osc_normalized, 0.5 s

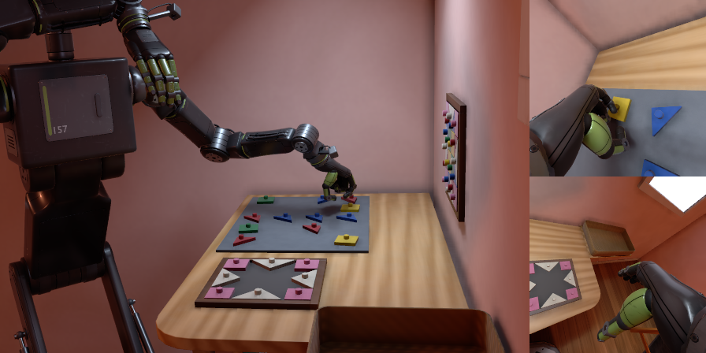R 420 76 1198, 0 0 -100, 100 0 0, 96, tips 15 -12 123, 21 106 124, 4 106 125, -13 107 122, -28 104 102. L 236 685 825, -1 -1 -100, -5 -100 1, 14, tips 17 -26 106, 17 -68 108, 7 -43 74, -10 -40 66, -22 -39 60. Base. Camera 1556 -438 1311, -81 54 -23, 56 83 -6

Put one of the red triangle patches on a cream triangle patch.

[0.000, 0.000, 0.000, 0.000, 0.000, 0.000, -1.00, 0.000, 0.000, 0.000, 0.000, 0.000, 0.000, 0.000, 0.000, 0.000, 0.000, 0.000, 0.000, 0.000, 0.000, 0.000, -0.383, 0.568, -0.047, 0.004, 0.003, 0.240, 0.70, 0.000, 0.000, 0.000, 0.000, 0.000, 0.000, 0.000, 0.000, 0.000, 0.000, 0.000, 0.000, 0.000, 0.000, 0.000, 0.000, 0.000, 0.000]
